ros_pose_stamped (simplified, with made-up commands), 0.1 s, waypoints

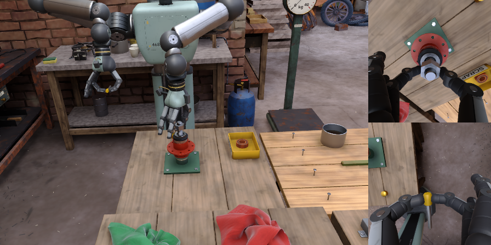R 437 -246 1040, 28 0 -96, -1 -100 -1, 7, tips 0 -16 129, 23 78 145, 0 9 130, -23 78 145. L 590 46 960, 0 0 -100, -76 65 0, 26, tips 0 23 145, 23 -81 144, 0 -20 146, -23 -83 143. Base. Camera 1661 84 1544, -88 -2 -47, 1 100 -5
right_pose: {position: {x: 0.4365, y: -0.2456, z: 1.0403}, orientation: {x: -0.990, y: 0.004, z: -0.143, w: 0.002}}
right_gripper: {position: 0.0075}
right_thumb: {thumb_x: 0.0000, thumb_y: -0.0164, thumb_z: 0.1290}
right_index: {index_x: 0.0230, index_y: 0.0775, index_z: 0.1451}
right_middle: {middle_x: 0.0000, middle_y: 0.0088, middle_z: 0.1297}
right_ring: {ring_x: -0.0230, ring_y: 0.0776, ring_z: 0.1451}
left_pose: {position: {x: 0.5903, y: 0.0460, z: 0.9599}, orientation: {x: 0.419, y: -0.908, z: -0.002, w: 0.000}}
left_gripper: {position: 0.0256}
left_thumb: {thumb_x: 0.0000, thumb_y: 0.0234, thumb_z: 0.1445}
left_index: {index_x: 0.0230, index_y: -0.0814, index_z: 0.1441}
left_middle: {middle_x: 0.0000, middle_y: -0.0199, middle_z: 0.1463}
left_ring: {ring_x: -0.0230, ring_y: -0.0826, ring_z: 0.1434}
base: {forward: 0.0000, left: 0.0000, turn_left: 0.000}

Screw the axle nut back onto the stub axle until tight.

right_pose: {position: {x: 0.4368, y: -0.2449, z: 1.0401}, orientation: {x: -0.990, y: 0.004, z: -0.141, w: 0.005}}
right_gripper: {position: 0.0000}
right_thumb: {thumb_x: 0.0000, thumb_y: -0.0068, thumb_z: 0.1231}
right_index: {index_x: 0.0230, index_y: 0.0783, index_z: 0.1451}
right_middle: {middle_x: 0.0000, middle_y: -0.0054, middle_z: 0.1216}
right_ring: {ring_x: -0.0230, ring_y: 0.0783, ring_z: 0.1451}
left_pose: {position: {x: 0.5902, y: 0.0467, z: 0.9452}, orientation: {x: 0.408, y: -0.913, z: -0.003, w: 0.000}}
left_gripper: {position: 0.0110}
left_thumb: {thumb_x: 0.0000, thumb_y: 0.0035, thumb_z: 0.1368}
left_index: {index_x: 0.0230, index_y: -0.0818, index_z: 0.1438}
left_middle: {middle_x: 0.0000, middle_y: 0.0109, middle_z: 0.1316}
left_ring: {ring_x: -0.0230, ring_y: -0.0827, ring_z: 0.1433}
base: {forward: 0.0002, left: -0.0001, turn_left: 0.000}
